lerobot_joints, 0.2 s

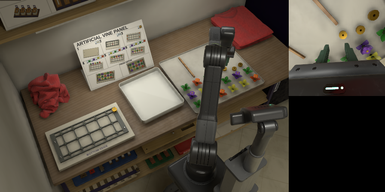R joints 44 53 54 0 74 2, 479 -493 79, 0 1 -100, -72 -70 0, 42. Torso joints 411. Base. Camera -438 561 1520, 53 -30 -79, -55 -84 -5
{"j1.pos": 43.8, "j2.pos": 52.6, "j3.pos": 53.6, "j4.pos": 0.1, "j5.pos": 74.0, "j6.pos": 1.8, "grip.pos": 38, "t1.pos": 411.3, "forward.pos": 0.0, "left.pos": 0.0, "turn_left.pos": 0.0}

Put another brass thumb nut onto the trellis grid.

{"j1.pos": 45.6, "j2.pos": 54.7, "j3.pos": 50.0, "j4.pos": -0.1, "j5.pos": 74.9, "j6.pos": -2.3, "grip.pos": 38, "t1.pos": 411.3, "forward.pos": -0.1, "left.pos": 0.0, "turn_left.pos": 0.0}
